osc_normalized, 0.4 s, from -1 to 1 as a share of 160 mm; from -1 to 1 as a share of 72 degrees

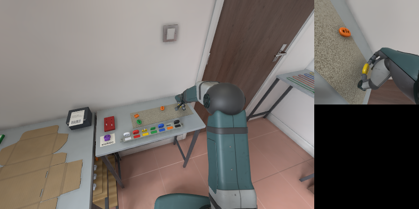R 704 96 24, 16 -25 -96, 87 49 1, 21, tips 16 22 106, 17 71 108, 6 43 67. Base. Head 7 44. Camera 22 183 683, 71 9 -69, 12 -99 0

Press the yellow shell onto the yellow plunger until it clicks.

[-0.111, 0.183, -0.006, 0.340, 0.067, -0.404, 0.63, 0.000, 0.000, 0.000, 0.000, 0.000, 0.000, 0.000, 0.000, 0.000, 0.000, 0.000, 0.000, 0.000, 0.000]
